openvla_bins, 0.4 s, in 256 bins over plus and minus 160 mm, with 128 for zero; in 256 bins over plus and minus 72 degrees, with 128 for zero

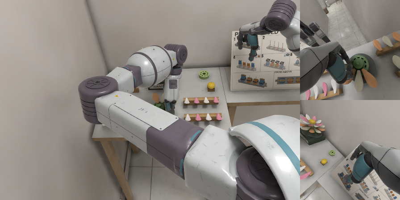R 429 -218 1081, 11 68 72, -25 -68 68, 46, tips 22 12 153, 22 103 155, 8 54 93. L 82 24 1143, -4 56 83, -6 -83 55, 0, tips 24 -43 133, 27 -71 135, 9 -56 79. Base. Camera 928, -11 -68 -72

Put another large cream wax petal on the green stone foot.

128 128 128 128 128 128 98 128 128 128 128 128 128 128 128 128 129 132 132 128 127 128 0 128 128 128 128 128 128 128 128 128 128 128 128
